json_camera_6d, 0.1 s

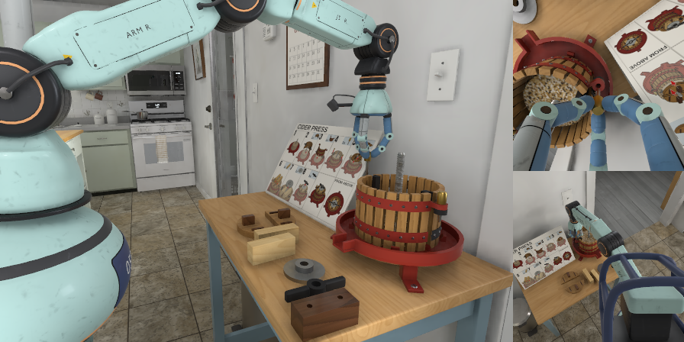R 276 -47 746, 2 97 23, 62 -19 76, 11, tips 0 -14 146, 11 7 146, -11 6 145. Base. Camera 351, -2 -97 -22
{"arm": {"position": [0.276, -0.047, 0.746], "rotation": [-0.782, -0.126, 0.611, 0.623, -0.188, 0.759], "gripper": 0.011, "thumb": [0.000, -0.014, 0.146], "index": [0.011, 0.007, 0.146], "middle": [-0.011, 0.006, 0.145]}, "base": [0.000, 0.000, 0.000]}

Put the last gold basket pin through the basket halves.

{"arm": {"position": [0.276, -0.027, 0.751], "rotation": [-0.782, -0.124, 0.611, 0.623, -0.189, 0.759], "gripper": 0.000, "thumb": [0.000, -0.005, 0.141], "index": [0.000, -0.001, 0.140], "middle": [0.000, 0.000, 0.139]}, "base": [0.000, 0.000, 0.000]}
